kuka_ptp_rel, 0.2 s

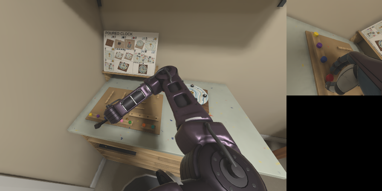R joints 91 35 -115 121 36 -77 106, 485 -75 39, 7 -1 -100, 99 -10 7, 25, tips 12 21 104, 20 58 105, 5 58 105, -8 34 55, -18 33 50. Torso joints 604. Base. Head -34 44. Camera 120 -48 530, 60 -40 -69, -56 -83 0

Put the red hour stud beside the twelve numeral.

PTP_REL {A1 -0.02, A2 -0.33, A3 -0.90, A4 -0.40, A5 -0.50, A6 0.57, A7 0.64}
GRIP(24.8)
SET_torso({t1 1.0})
